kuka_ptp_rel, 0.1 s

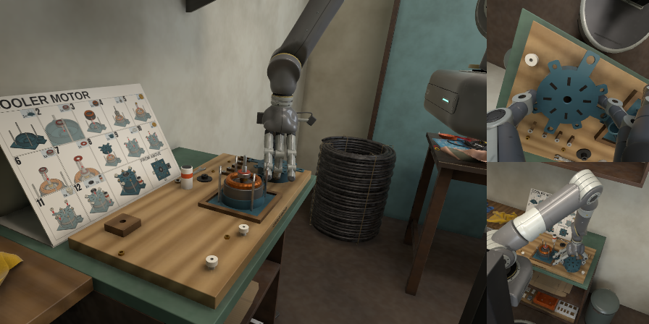R joints 53 53 27 113 -61 32 -102, 476 -236 63, 0 0 -100, -30 95 0, 103, tips 0 -65 176, 30 125 157, 0 61 178, -30 124 157. Torso joints 885. Camera 305 635 379, 28 -90 -34, -95 -32 6

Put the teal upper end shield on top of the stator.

GRIP(86.6)
SET_thumb({thumb_x 0.0, thumb_y 4.8, thumb_z 0.0})
SET_index({index_x 0.0, index_y -4.3, index_z 3.8})
SET_middle({middle_x 0.0, middle_y -7.6, middle_z 0.0})
SET_ring({ring_x 0.0, ring_y -3.5, ring_z 3.0})
